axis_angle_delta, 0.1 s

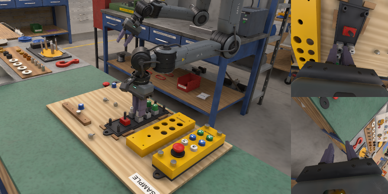R 489 -117 184, 52 15 -84, 77 35 53, 38. L 324 402 72, 0 -1 -100, 75 -67 0, 20. Base. Camera 239 1216 565, 7 -88 -47, -99 -10 5

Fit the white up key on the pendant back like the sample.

right position: 0.0 0.0 0.0
left position: 0.0 0.0 -0.6; rotation: 0.59 -0.74 0.32 0.2; gripper: 0.0
base: 0.0 0.0 0.0
